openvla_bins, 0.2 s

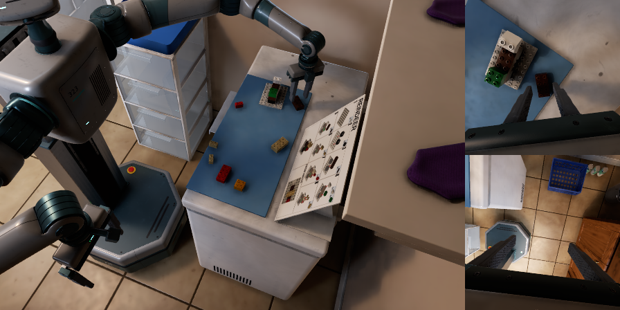R -320 250 840, -2 55 84, -34 78 -52, 128. L 270 -239 1379, -1 55 84, 94 -27 19, 50. Base. Camera 1927, 1 -55 -84

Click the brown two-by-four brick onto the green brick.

128 128 128 128 128 128 255 128 134 138 128 128 128 100 128 128 128
